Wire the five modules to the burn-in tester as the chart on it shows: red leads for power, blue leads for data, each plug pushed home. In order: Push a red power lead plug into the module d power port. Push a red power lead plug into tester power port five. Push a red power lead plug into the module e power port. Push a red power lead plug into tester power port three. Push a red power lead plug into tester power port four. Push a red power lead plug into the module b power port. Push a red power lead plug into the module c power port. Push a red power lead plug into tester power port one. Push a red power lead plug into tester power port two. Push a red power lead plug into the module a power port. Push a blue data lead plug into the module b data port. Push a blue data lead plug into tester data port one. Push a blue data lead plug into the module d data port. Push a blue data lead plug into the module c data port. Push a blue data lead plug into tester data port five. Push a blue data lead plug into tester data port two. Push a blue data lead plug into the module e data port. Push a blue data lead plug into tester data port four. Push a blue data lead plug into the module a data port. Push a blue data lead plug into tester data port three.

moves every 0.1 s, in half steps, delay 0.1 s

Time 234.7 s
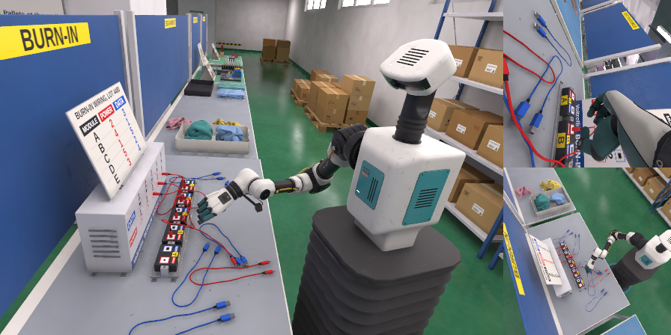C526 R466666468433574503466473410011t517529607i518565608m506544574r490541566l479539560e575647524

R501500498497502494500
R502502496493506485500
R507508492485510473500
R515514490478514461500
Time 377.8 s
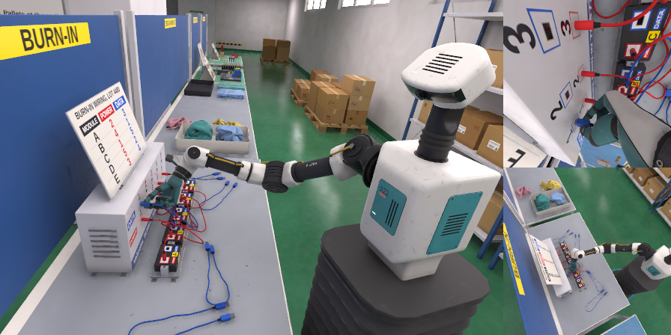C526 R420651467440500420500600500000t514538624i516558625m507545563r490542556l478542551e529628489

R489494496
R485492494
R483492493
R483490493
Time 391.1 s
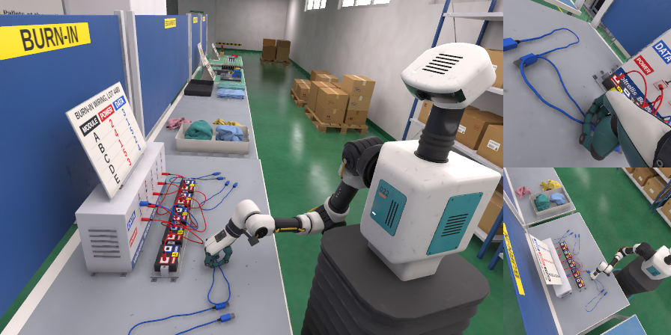C526 R482695445498600504408499462000t518536607i520549607m506545563r490542556l478542551e580660476

R526496512500470500500
R522496510500462500500
R520496509500460500500t501511494
R520496509500460500500
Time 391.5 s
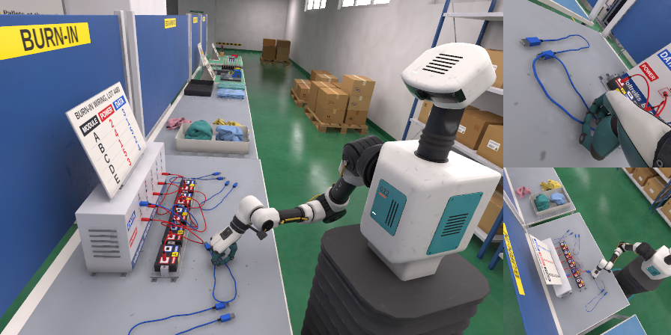C526 R487695448497600503416499446000t518536607i520549607m506545562r490543556l478542551e582654489

R521496507500460500500
R520496509500458500500
R520496509501460498500
R520498509499460497500
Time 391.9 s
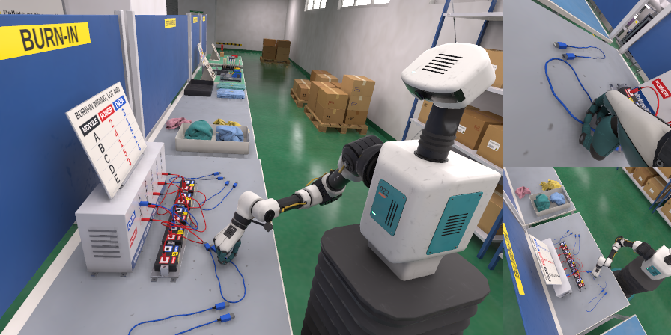C526 R492694450496600503437500422000t518536607i520549607m506545562r490543556l478542551e578641505

R520498509498460499500
R520498509500460500500
R520496509500460500500
R520496509500458500500
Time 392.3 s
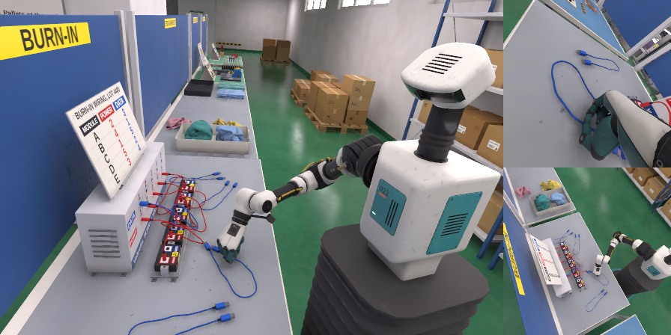C526 R495694452496600502457500410000t518536607i520549607m506545562r490543556l478542551e575633511

R520498509500458500500
R522498510501460498500
R523498508501460498500
R521498507500460500500
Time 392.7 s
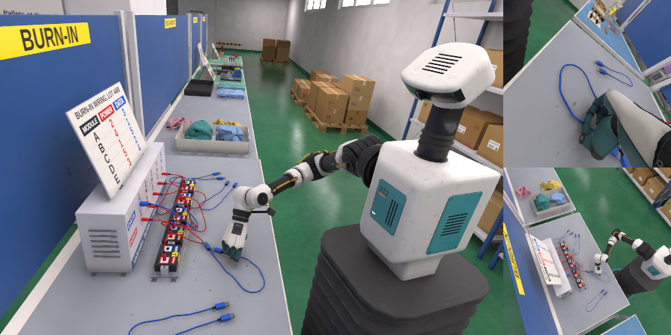C526 R500694455496600501487500401000t518536607i520549607m506545562r490543556l478542551e570625515

R521498507498460499500
R522498510501460498500
R522498510501460498500
R522500510501460498500
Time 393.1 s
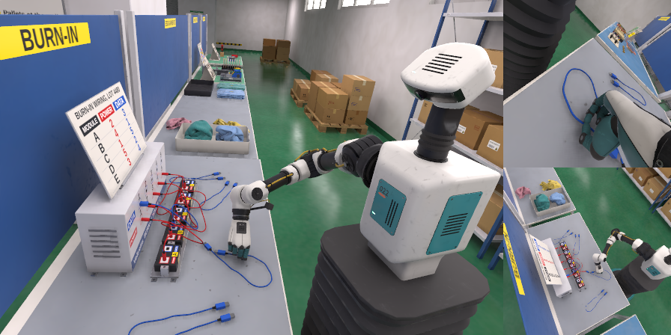C526 R504694457496600500515500401000t518536607i520549607m506545562r490543556l478542551e567625515

R520498509500460500500
R522498510500460500500
R523500508501460498500
R521500507501464498500
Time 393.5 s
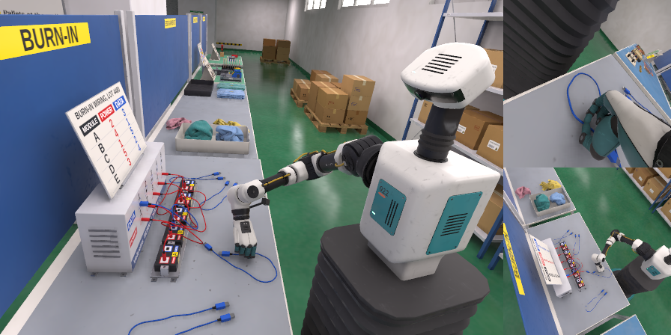C526 R508695459496600498538500407000t518536607i520549607m506545562r490543556l478542551e567627514

R517500507500470500500
R513500505502476501500
R508500502502484501500
R504500500501490498500t500509495i501493495m500500501r500500501l500500501
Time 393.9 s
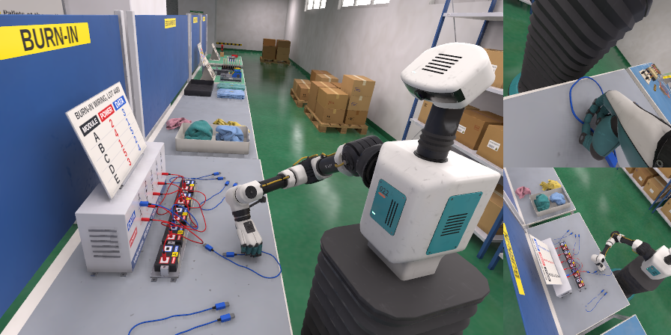C526 R512695460496600498558501418000t518536607i520549607m506545562r490543556l478542551e567631511

Rt500502499i499503498m500499505r500499504
R501498498t500494500i498514500m500501507r500498508l501498504
Rt500491499i498516500m500499509r500499505l501497507
Rt499490500i498515501
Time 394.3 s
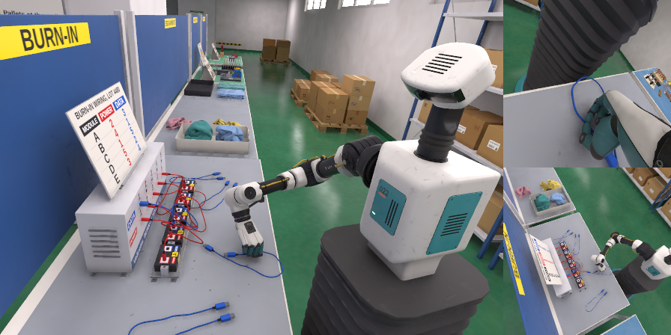C526 R512695461497600498560500420000t518536606i519554606m506545567r490541560l478541553e566632510

Ri499507501m500499504r500500502
Rm500500502l500500502
Rr500500502
Rr500500502
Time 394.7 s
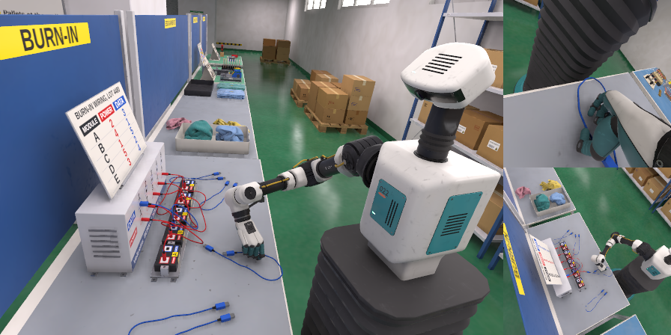C526 R512695461497600498560500420014t517526606i517568608m506544574r490541564l479539559e567632510

hold
Rr500499501
hold
R501492498
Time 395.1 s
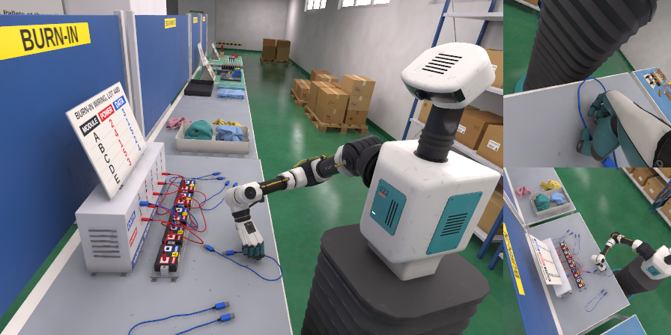C526 R512695461497600498560500420015t517526606i517568608m506544574r490540566l478539559e567632510

R501480498
R500464500
R501450498
R501442498
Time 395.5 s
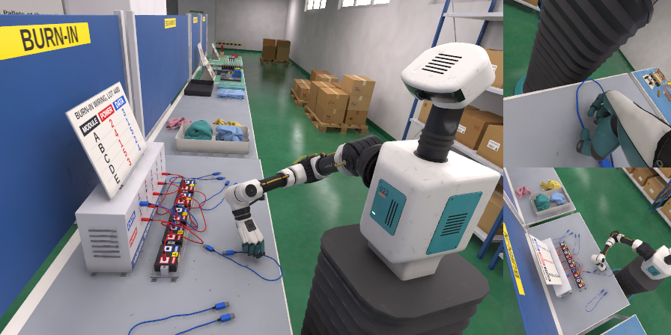C526 R512692461497600498560500420015t517526606i517568608m506544574r490540566l478539559e565628513

R500438496
R500448496
hold
R501490498
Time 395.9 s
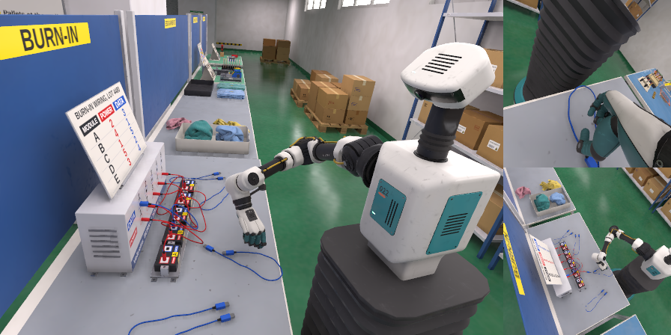C526 R512681461497600498560501420015t517526606i517568608m506544574r490540566l478539559e560611520

hold
hold
hold
R499498497t501498505i499504506
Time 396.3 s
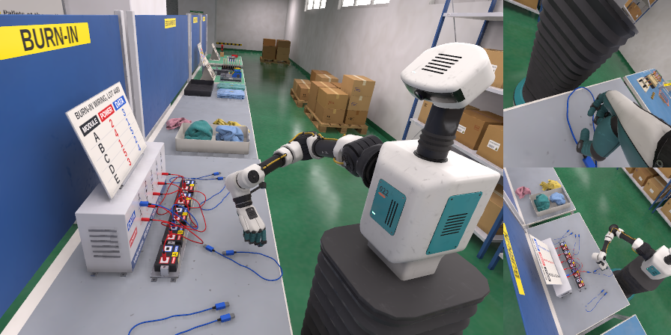C526 R512680461497600498560500420015t517526606i517568608m506544574r490540566l478539559e559608520

Rt501488514i498515515
Rt501475517i498529515
Rt499470512i499531508
Rt499476504
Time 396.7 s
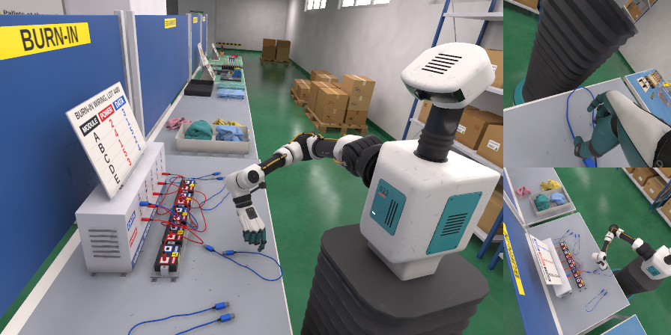C526 R512680461497600498560500420045t518508623i515592625m506544574r490540566l478539559e559609520

Rt498487499i501508499
Rt498494498
hold
R499498497t499508501i500495502
